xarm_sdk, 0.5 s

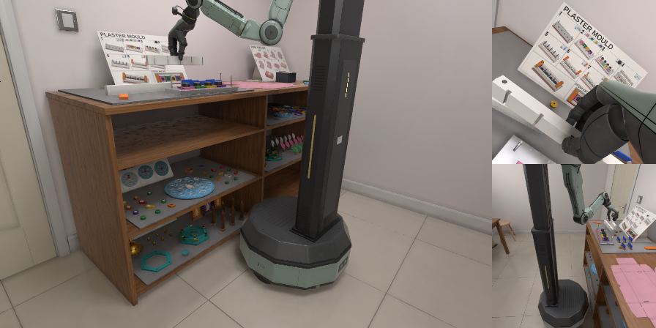R 511 332 1049, 1 0 -100, 100 -6 1, 15, tips 20 39 148, 30 73 150, 8 73 150, -14 52 67. Base. Camera -679 1173 1045, 62 -70 -35, -74 -67 2
arm.set_servo_cartesian([511.3, 331.6, 1048.8, 179.5, -0.2, 86.8])
arm.set_gripper_position(108)
arm.move_thumb(19.9, 39.4, 148.3)
arm.move_index(30.4, 73.3, 149.9)
arm.move_middle(8.2, 73.0, 149.8)
arm.move_ring(-13.5, 51.6, 67.4)
base.move(0.0, 0.0, 0.0)

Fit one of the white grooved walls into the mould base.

arm.set_servo_cartesian([478.0, 257.0, 1022.8, 179.6, -0.2, 86.3])
arm.set_gripper_position(1)
arm.move_thumb(22.8, 65.9, 138.4)
arm.move_index(28.4, 59.3, 144.9)
arm.move_middle(7.0, 60.1, 144.0)
arm.move_ring(-13.5, 50.7, 68.0)
